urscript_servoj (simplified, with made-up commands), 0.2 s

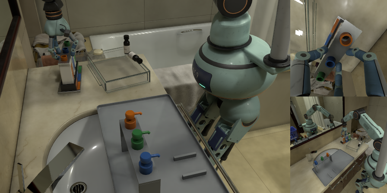R joints 20 48 67 2 59 -10, 578 -224 917, -1 -1 -100, 98 -19 -1, 48, tips 0 -38 147, 24 15 145, -25 15 146. Torso joints 289. Base. Camera 604 863 1413, -27 -78 -57, -94 33 -1
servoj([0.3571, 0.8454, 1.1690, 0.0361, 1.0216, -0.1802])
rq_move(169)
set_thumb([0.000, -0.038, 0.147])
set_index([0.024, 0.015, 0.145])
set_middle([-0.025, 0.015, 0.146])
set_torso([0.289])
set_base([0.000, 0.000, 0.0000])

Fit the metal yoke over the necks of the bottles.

servoj([0.3566, 0.8452, 1.1692, 0.0344, 1.0214, -0.1789])
rq_move(162)
set_thumb([0.000, -0.042, 0.147])
set_index([0.027, 0.017, 0.145])
set_middle([-0.028, 0.016, 0.146])
